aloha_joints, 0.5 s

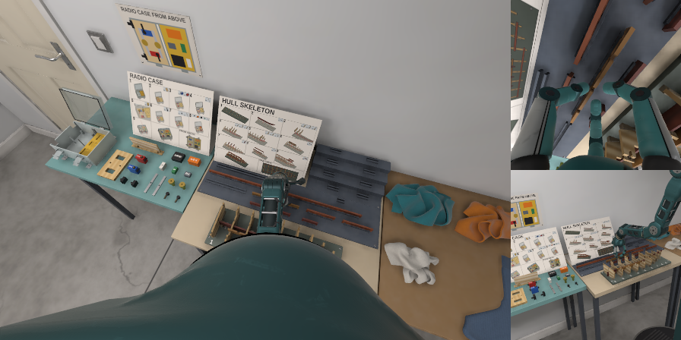R joints -2 12 70 -11 -42 -163, 514 -3 844, 3 0 -100, -98 17 -3, 26, tips 0 -21 152, 18 11 152, -18 11 152. Torso joints 835. Base. Camera 98 11 1716, 52 9 -85, 16 -99 0
[-0.027, 0.205, 1.229, -0.198, -0.726, -2.838, 0.17, 0.000, -0.021, 0.152, 0.018, 0.011, 0.152, -0.018, 0.011, 0.152, 0.835, 0.000, 0.000, 0.000]

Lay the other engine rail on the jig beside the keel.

[-0.027, 0.215, 1.162, -0.213, -0.662, -2.817, 0.17, 0.000, -0.021, 0.152, 0.018, 0.011, 0.152, -0.019, 0.010, 0.152, 0.835, 0.000, 0.000, 0.000]
